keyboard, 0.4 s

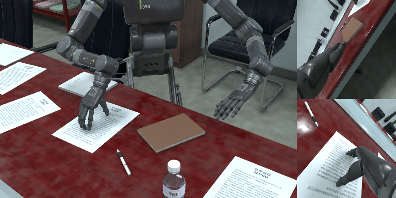R -232 778 1130, 0 100 0, -58 0 -82, 96, tips 15 -12 123, 21 101 126, 4 107 125, -12 106 122, -27 101 104. L 313 775 1119, -3 95 -30, 85 19 50, 29, tips 56 -104 74, 27 -143 97, 4 -154 102, -18 -145 98, -40 -121 88. Camera 796, -2 52 85, 100 4 0

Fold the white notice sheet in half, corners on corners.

R> f8 L> x1
